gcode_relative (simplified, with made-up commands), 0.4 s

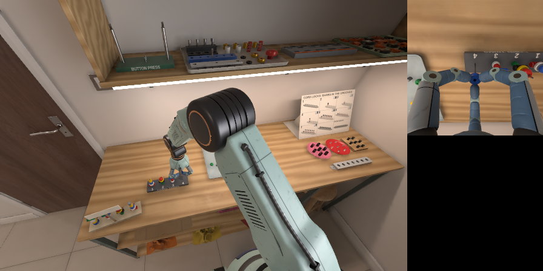R 472 244 83, 0 0 -100, 46 89 0, 18, tips 0 -17 133, 15 8 132, -15 8 132. Base. Camera 48 197 774, 70 -11 -71, -16 -99 0

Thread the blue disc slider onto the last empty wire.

G91 G1 X0.1 Y0.1 Z-2.8 A0.0 B0.0 C0.0 S3.0
